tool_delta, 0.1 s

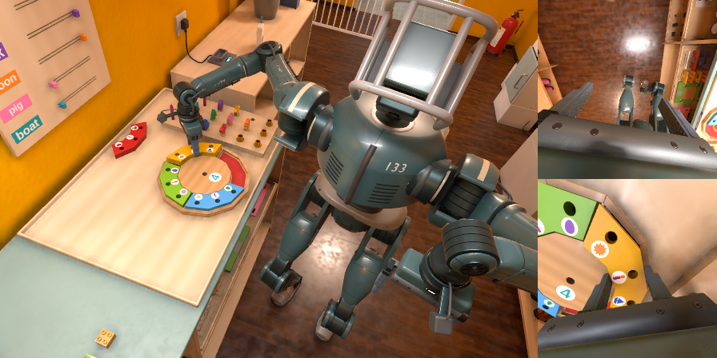R -182 852 878, 7 99 -9, -43 11 90, 53. L 312 595 241, 0 100 0, -83 0 56, 110. Base. Camera 911, 7 75 66, 100 -10 0

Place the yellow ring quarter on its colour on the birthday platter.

R500500502500500500490 L500500500 B500500500
